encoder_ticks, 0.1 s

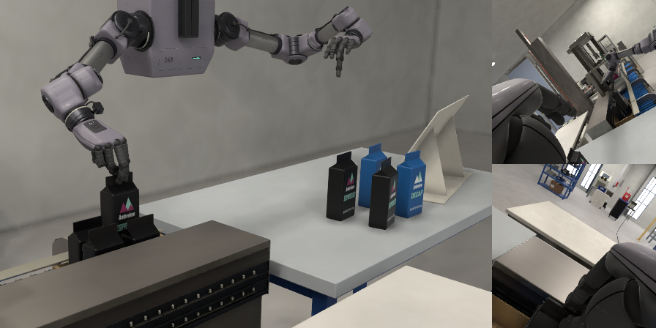R joints 34 54 65 72 -64 -25, 581 -632 972, 21 15 -97, 97 5 22, 0, tips 15 40 124, 21 53 126, 5 52 125, -12 43 55, -28 40 51. L joints 23 73 106 138 -72 -53, 452 332 1154, 15 -55 -82, -21 80 -57, 96, tips 15 12 123, 26 -106 124, 5 -106 125, -16 -106 122, -40 -102 103. Torso joints 426. Base. Camera 1717 -1472 1354, -65 72 -24, 73 68 3
2429,2658,2785,2864,1316,1769,0,15,40,124,21,53,126,5,52,125,-12,43,55,-28,40,51,2312,2876,3249,3617,1224,1444,96,15,12,123,26,-106,124,5,-106,125,-16,-106,122,-40,-102,103,426,0,0,2048

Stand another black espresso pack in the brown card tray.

2420,2621,2718,2867,1363,1698,0,20,75,104,19,30,115,5,35,115,-12,42,56,-27,40,51,2313,2875,3249,3615,1224,1445,96,16,12,123,26,-105,125,5,-106,125,-16,-107,122,-40,-102,103,427,0,0,2048
